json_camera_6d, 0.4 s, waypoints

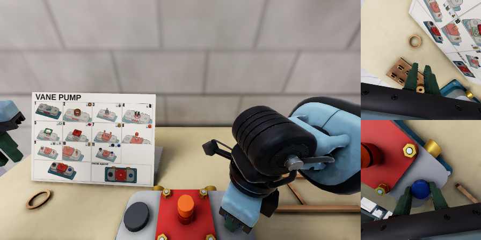R 115 204 278, 0 86 51, 61 -40 69, 36. L -386 85 289, 0 86 52, 87 -26 43, 14. Base. Camera 406, 0 -86 -51
{"right": {"position": [0.115, 0.204, 0.278], "rotation": [-0.796, -0.308, 0.521, 0.605, -0.405, 0.686], "gripper": 0.036}, "left": {"position": [-0.386, 0.085, 0.289], "rotation": [-0.498, -0.449, 0.742, 0.867, -0.257, 0.427], "gripper": 0.014}, "base": [0.000, 0.000, 0.000]}

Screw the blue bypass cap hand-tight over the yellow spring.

{"right": {"position": [0.115, 0.204, 0.278], "rotation": [-0.103, -0.508, 0.855, 0.995, -0.050, 0.090], "gripper": 0.000}, "left": {"position": [-0.386, 0.085, 0.289], "rotation": [-0.498, -0.439, 0.747, 0.867, -0.254, 0.429], "gripper": 0.014}, "base": [0.000, 0.000, 0.000]}
